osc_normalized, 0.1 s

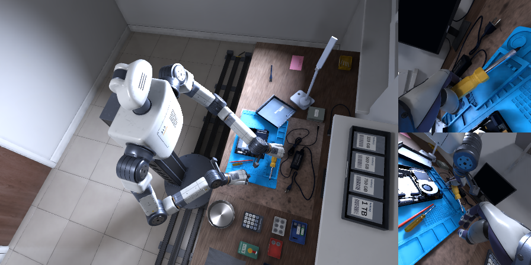R 445 -27 846, 22 13 -97, 85 47 25, 7, tips 15 36 125, 24 57 126, 6 57 125, -10 40 66, -21 39 59. L 590 174 791, 0 37 -93, -100 5 2, 0, tips -5 -34 121, 20 -43 117, 5 -42 102, -10 -38 96, -19 -36 84. Base. Camera 551 -374 2179, -28 37 -89, 94 30 -18

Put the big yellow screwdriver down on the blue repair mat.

[0.000, 0.000, 0.000, 0.000, 0.000, 0.000, 0.87, 0.000, 0.000, 0.000, 0.000, 0.000, 0.000, 0.000, 0.000, 0.000, 0.000, 0.000, 0.000, 0.000, 0.000, 0.000, 0.000, 0.000, 0.000, 0.000, 0.000, 0.000, 0.97, -0.007, 0.032, 0.000, -0.003, -0.050, 0.016, -0.003, -0.042, 0.030, -0.006, -0.038, 0.030, -0.013, -0.040, 0.035, 0.000, 0.000, 0.000]
